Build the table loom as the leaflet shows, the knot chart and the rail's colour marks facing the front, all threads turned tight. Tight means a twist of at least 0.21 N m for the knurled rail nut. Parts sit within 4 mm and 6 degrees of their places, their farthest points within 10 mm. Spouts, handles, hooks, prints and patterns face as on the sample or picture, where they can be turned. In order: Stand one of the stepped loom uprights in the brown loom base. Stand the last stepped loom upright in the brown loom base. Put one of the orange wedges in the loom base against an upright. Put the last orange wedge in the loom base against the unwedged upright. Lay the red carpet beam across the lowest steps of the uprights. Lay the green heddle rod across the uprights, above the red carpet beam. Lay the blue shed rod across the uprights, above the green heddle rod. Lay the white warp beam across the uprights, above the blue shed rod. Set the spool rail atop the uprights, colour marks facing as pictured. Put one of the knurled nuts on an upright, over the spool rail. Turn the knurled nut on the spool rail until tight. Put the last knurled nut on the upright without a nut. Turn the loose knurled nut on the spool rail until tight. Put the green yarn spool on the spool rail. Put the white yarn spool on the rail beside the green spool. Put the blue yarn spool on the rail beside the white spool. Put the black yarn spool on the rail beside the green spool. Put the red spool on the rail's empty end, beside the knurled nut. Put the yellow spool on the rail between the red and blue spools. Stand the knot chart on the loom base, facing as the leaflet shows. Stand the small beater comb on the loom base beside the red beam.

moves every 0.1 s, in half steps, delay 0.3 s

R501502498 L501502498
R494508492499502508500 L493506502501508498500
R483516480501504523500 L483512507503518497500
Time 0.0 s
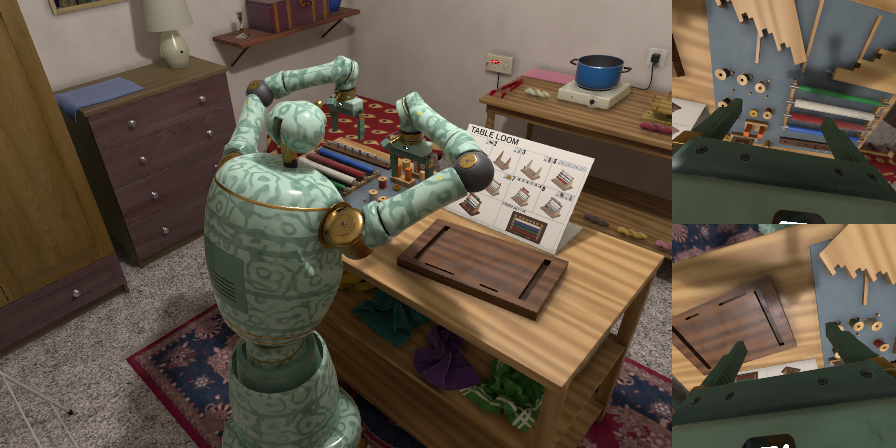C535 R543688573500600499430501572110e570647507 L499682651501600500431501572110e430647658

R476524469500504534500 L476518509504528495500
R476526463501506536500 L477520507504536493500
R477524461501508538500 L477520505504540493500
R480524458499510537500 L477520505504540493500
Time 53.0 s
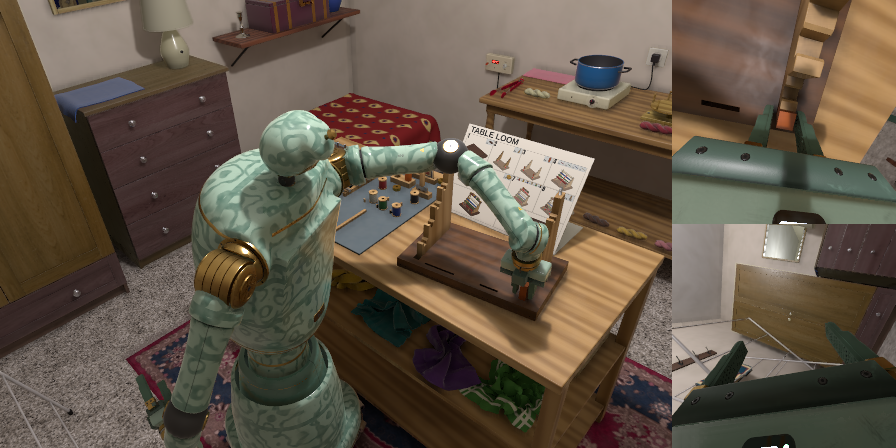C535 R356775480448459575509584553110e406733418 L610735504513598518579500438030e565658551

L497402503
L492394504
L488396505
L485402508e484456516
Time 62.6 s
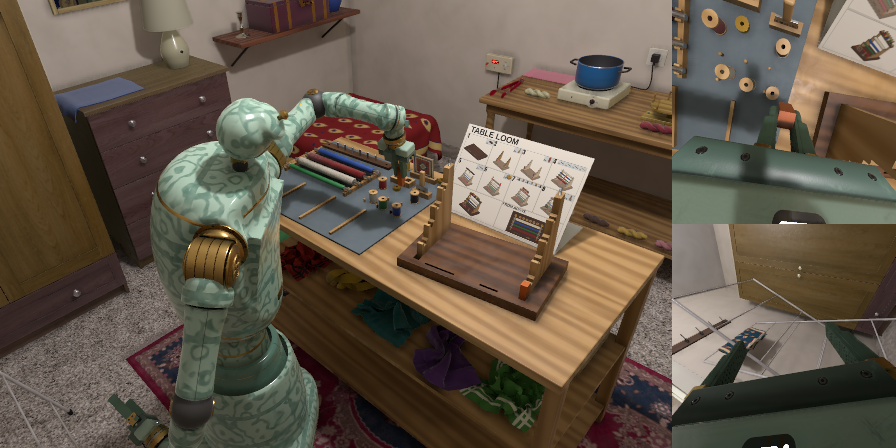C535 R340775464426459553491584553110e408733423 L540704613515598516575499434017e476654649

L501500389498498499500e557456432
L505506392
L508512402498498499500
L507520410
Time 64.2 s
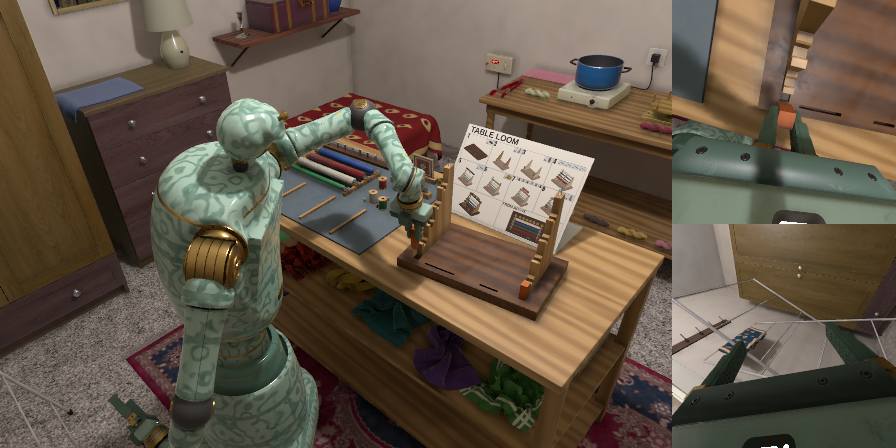C535 R340775464426459553491584553110e408733423 L544721551513598517578500438017e511651606

hold
hold
L506514508503500499500
L512526516
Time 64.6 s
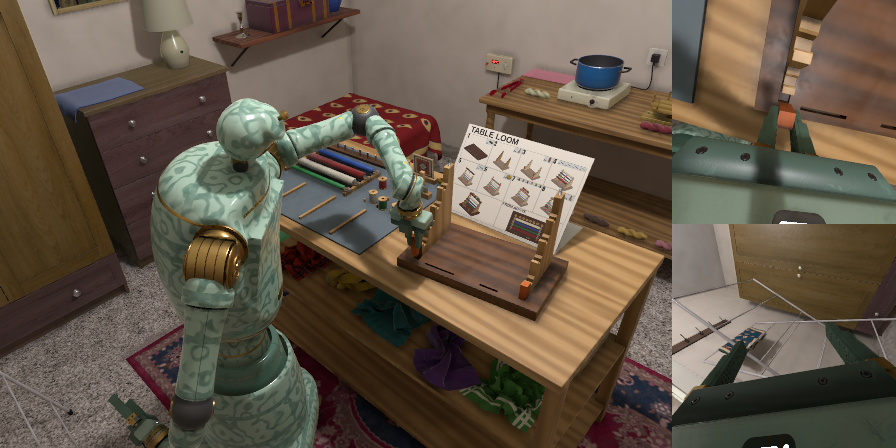C535 R340775464426459553491584553110e408733423 L544726551513598516579499439017e512653606

L510532514
L504528508
L501526503
L500528500
L499536502500502500500
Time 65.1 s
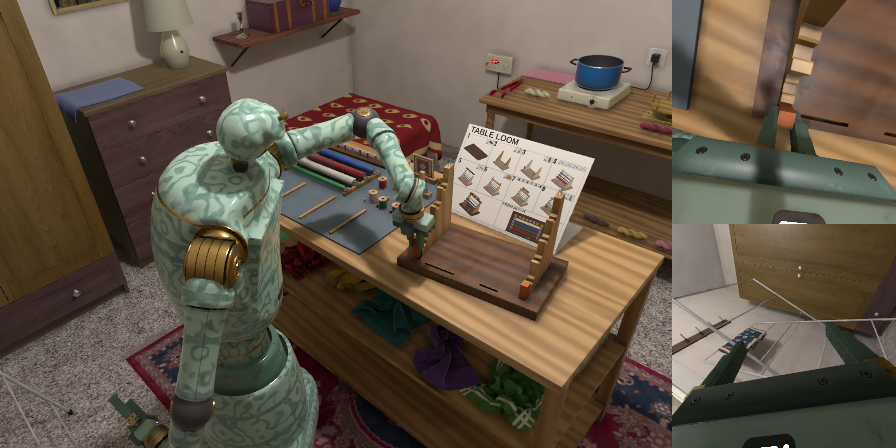C535 R340775464426459553491584553110e408733423 L546730553513598517579500439017e512656606

L499542502
L499544502
L499540502
L497530501
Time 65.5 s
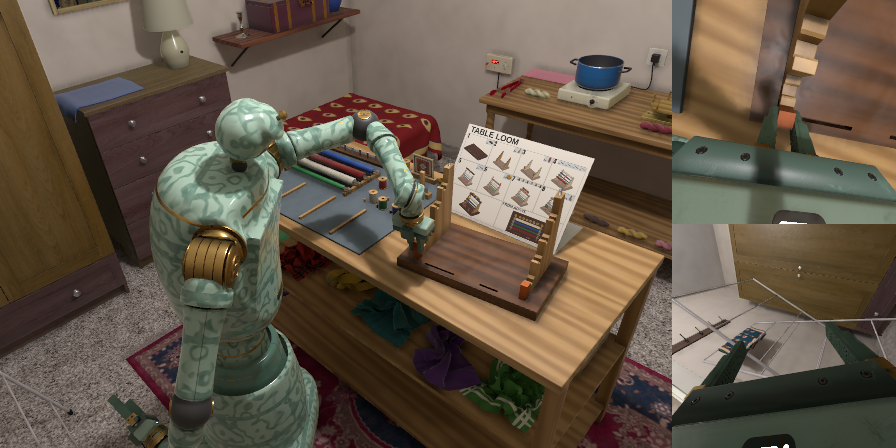C535 R340775464426459553492584553110e408733423 L546733553515597517579499438017e513658606

hold
hold
L497514501
L497506501
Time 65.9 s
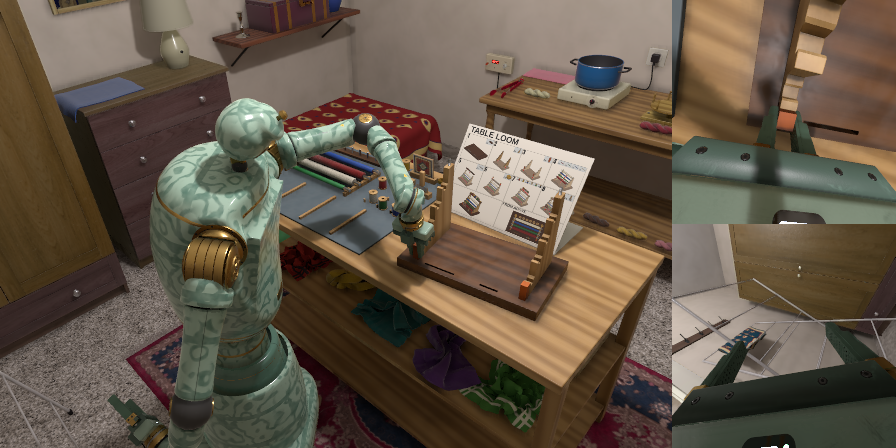C535 R340775464426459553491584553110e408733423 L547736553515597518578499438018e513661606

L497502501e497482503
L497498501
hold
L497496501
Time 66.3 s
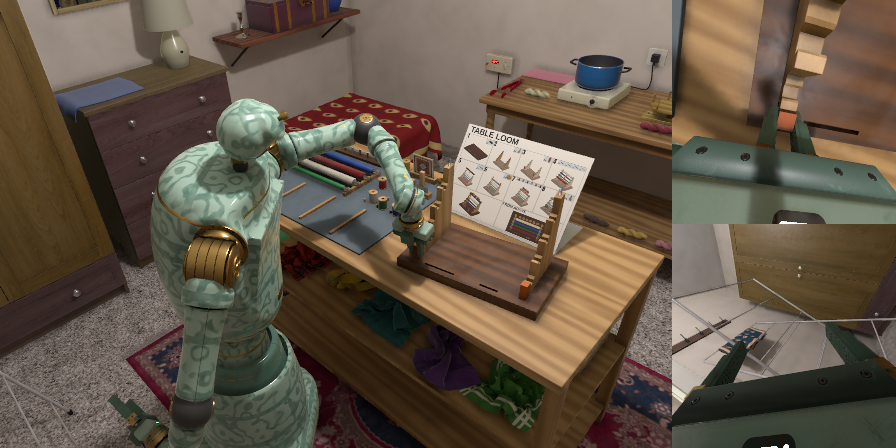C535 R340775464426459553491584553110e408733423 L547736553515597517578499438017e513660606

hold
hold
L498496499500498500513
hold
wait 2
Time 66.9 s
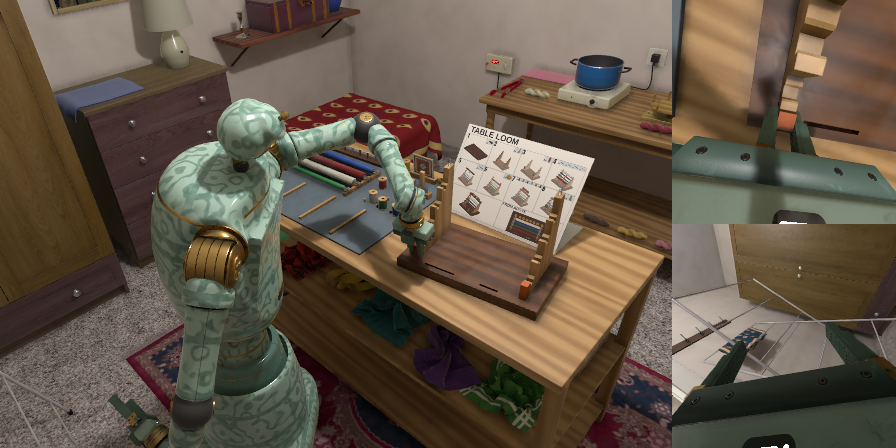C535 R340775464426459553491584553110e408733423 L547736553514598517578499438017e513659606

hold
hold
L503486505
L506470508
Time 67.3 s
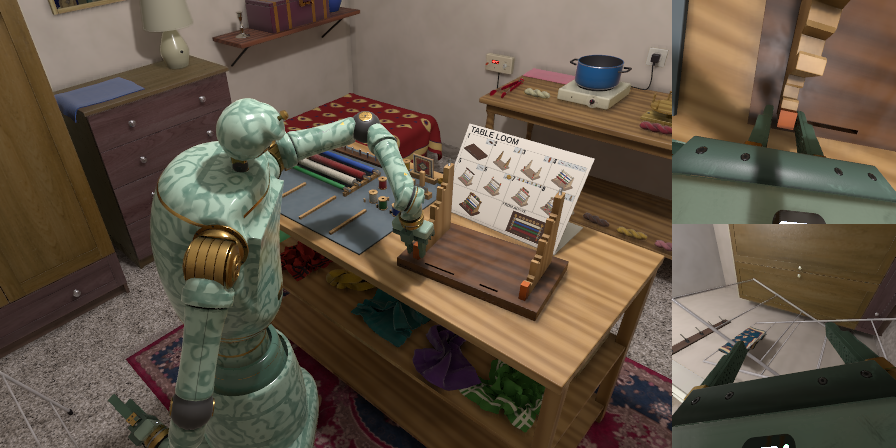C535 R340775464426459553491584553110e408733423 L546736553514598517579499438030e513659606

L507460511
L507458511
L506466508
L505478506
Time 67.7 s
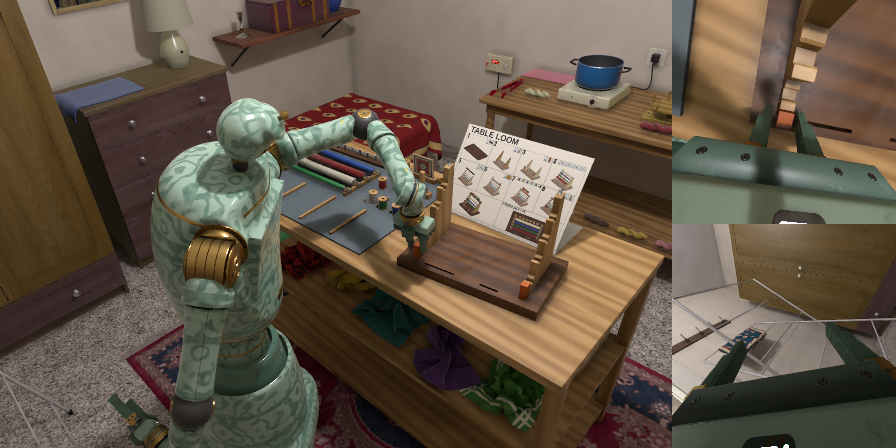C535 R340775464426459553491584553110e408733423 L547731554514598517579499438030e512657607

hold
L501498503
hold
L500502500500500500470
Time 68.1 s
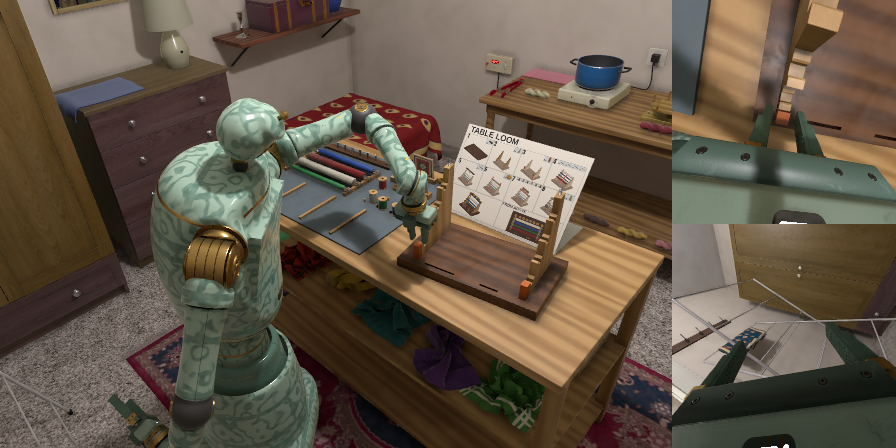C535 R340775464426459553491584553110e408733423 L548725556514598517579499438030e511653609

hold
hold
hold
L497506501
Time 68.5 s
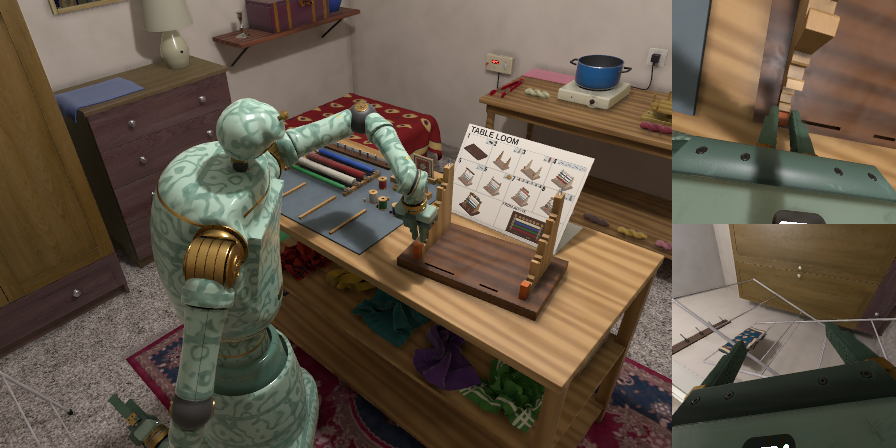C535 R340775464426459553491584553110e408733423 L548725556514598517579499438016e511653609

L497514501
L500522500
L500524500
L498522499
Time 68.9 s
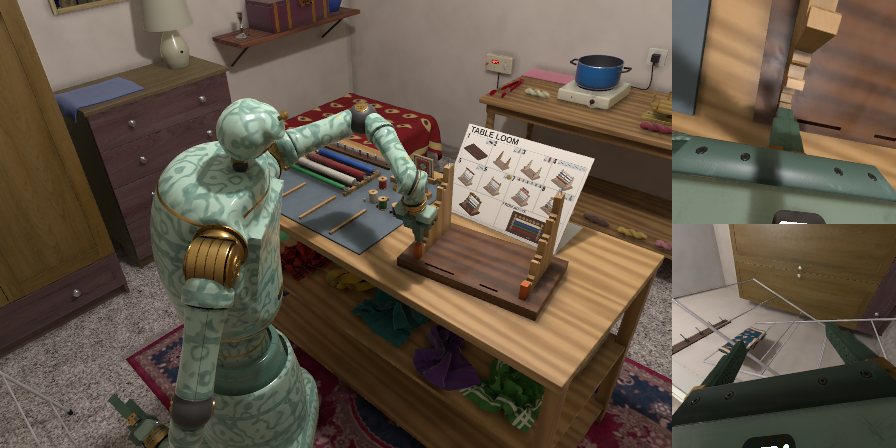C535 R340775464426459553491584553110e408733423 L548725556514598517579499438000e511653609

L498528499
L497532501
hold
hold
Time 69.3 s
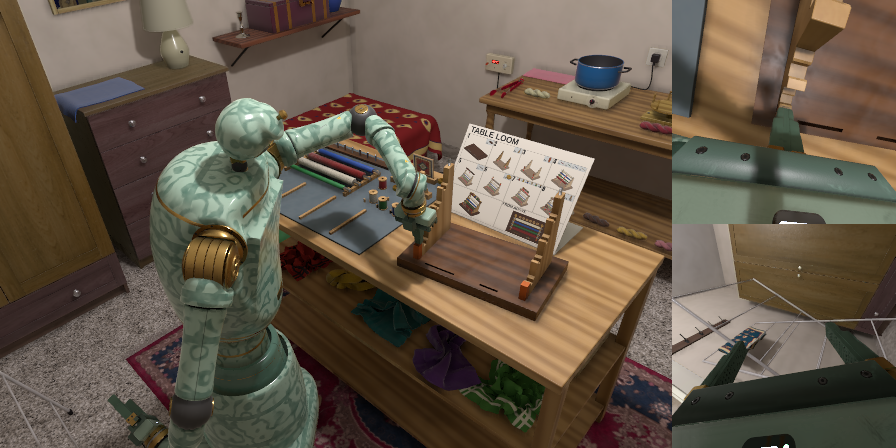C535 R340775464426459553492584553110e408733423 L548727556515597517579499438000e511654609

L499514502
L499496502499500502540
L500474500499500502540
L498456499500500500540
L498462499500500500511
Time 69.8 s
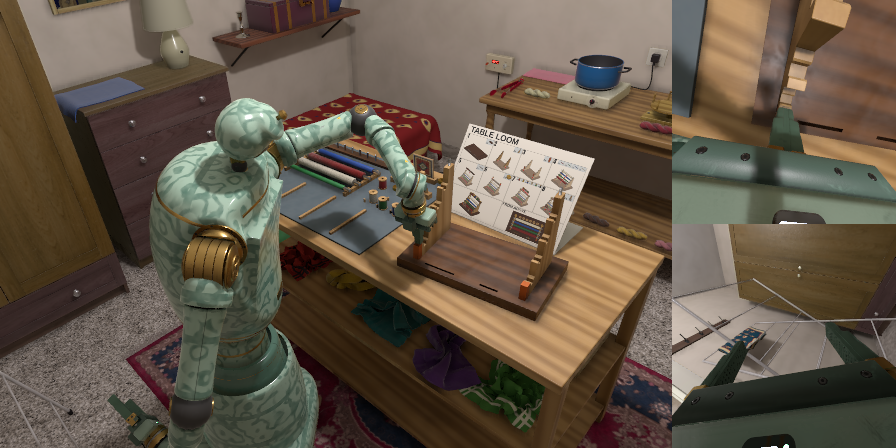C535 R340775464426459553491584553110e408733423 L548727556515597517579499438000e511654609

L500478500
L502490501500500500500
L500498500
hold
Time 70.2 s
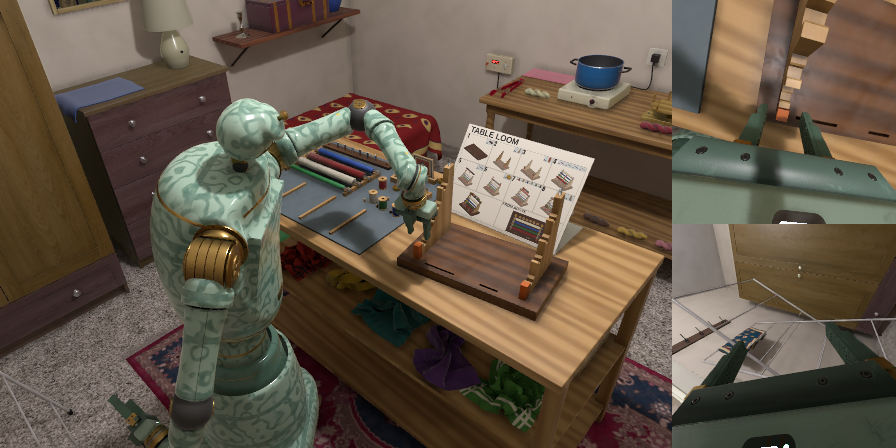C535 R340775464426459553491584553110e408733423 L548720556514598517579499438044e510651609

hold
L479502521498496499500
L459502544497492501500
L441500567494482505500
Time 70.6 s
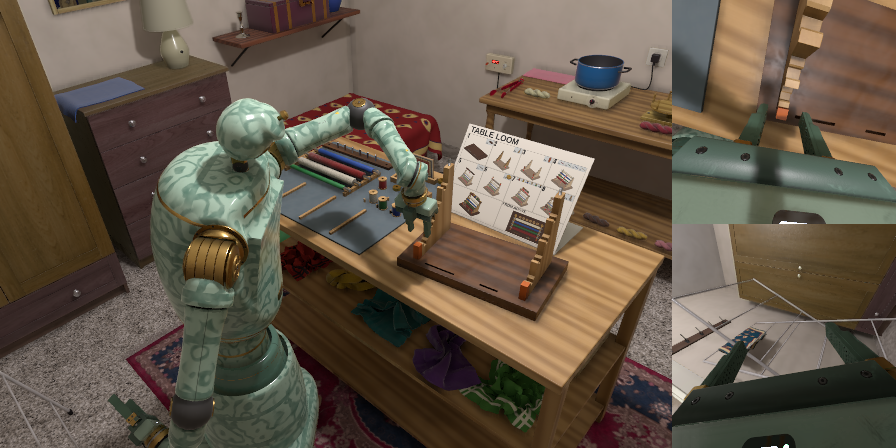C535 R340775464426459553491584553110e408733423 L548719556514598517579499438044e510650609

L432502581492474506500
L428502588491472508500
L429500591491472508500
L433500592489470507500
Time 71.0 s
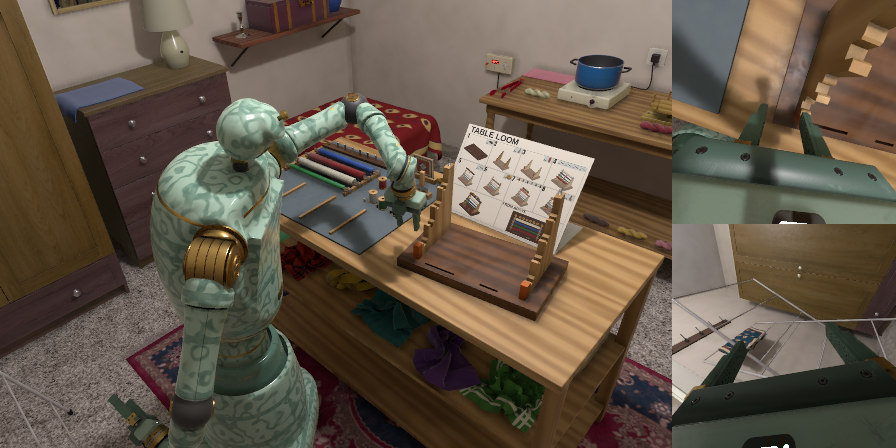C535 R340775464426459553491584553110e408733423 L539719566511598515584499446044e506649618

L434502595490470505500
L438502596490470505500
L440502596490472505500
L442502597490472505500
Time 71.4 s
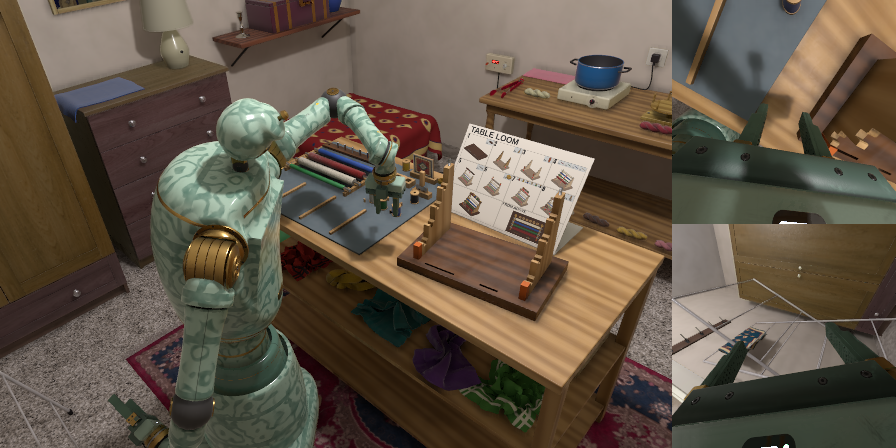C535 R340775464426459553491584553110e408733423 L527718582506599510592499461044e490651638

L446502598491470503500
L450502599491470503500
L452502600491472501500e381576517
L453504603491472501500
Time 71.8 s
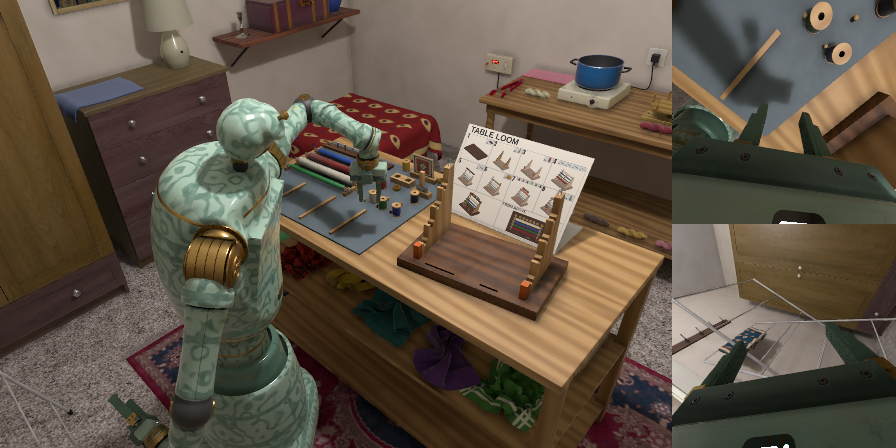C535 R340775464426459553491584553110e408733423 L513718604501600501599499484044e466661654

L457504602489470501500
L461504605489470501500
L462504606490472499500e429536486
L464504608492472499500e446530485
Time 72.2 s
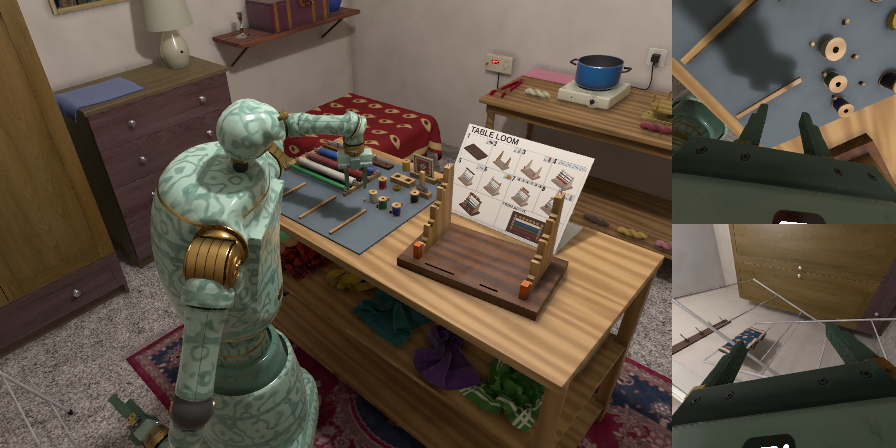C535 R340775464426459553491584553110e408733423 L503718625501600493600499505044e441676659

L466504609492470499500e458522487
L469506610490470497500e469512490
L471506611490470497500e481506494
L475506612490470497500e494502498
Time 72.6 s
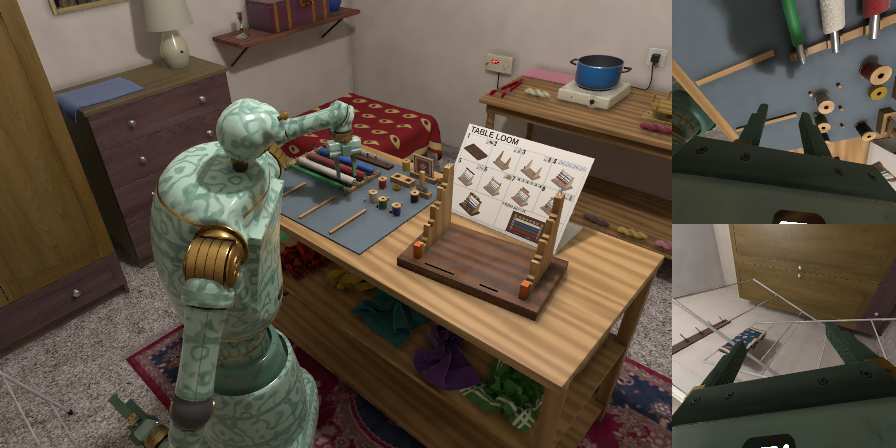C535 R340775464426459553491584553110e408733423 L495718647504599486597500525044e425685656

L480506611491472495500e506498502
L481508612494472494500e515496505
L483508612494470494500e527492508
L487510615494470494500e541490511
